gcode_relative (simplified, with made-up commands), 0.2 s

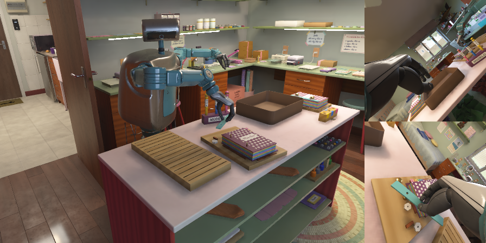R 530 -228 926, 0 0 -100, 99 -11 0, 8, tips 15 35 123, 21 57 125, 4 60 125. L 387 515 1038, 45 -50 -74, -49 56 -67, 14, tips 15 -32 124, 21 -61 126, 4 -61 125. Base. Camera 735 -1372 1385, -32 87 -38, 94 34 -3

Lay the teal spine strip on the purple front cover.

T1 G91 G1 X9.3 Y-12.5 Z-0.1 A-0.1 B0.1 C8.6 S5.9
T2 G91 G1 X0.0 Y0.0 Z0.0 A0.0 B0.0 C0.0 S13.9
